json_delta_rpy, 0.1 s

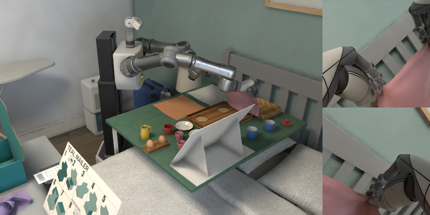R 847 -399 172, 53 23 -82, 75 33 58, 0, tips 18 47 135, 27 54 136, 4 52 135, -11 51 132. L 718 -261 181, 46 12 -88, -86 -22 -47, 0, tips 19 -54 130, 28 -62 136, 5 -59 135, -11 -54 132. Base. Camera 449 -2114 978, -8 88 -47, 100 8 -1

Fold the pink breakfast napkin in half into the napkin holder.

{"right": {"position": {"x": 3.1, "y": 2.7, "z": -2.9}}, "left": {"position": {"x": 3.0, "y": 2.7, "z": -3.1}, "rotation": {"roll": -0.1, "pitch": 0.2, "yaw": 0.3}}}
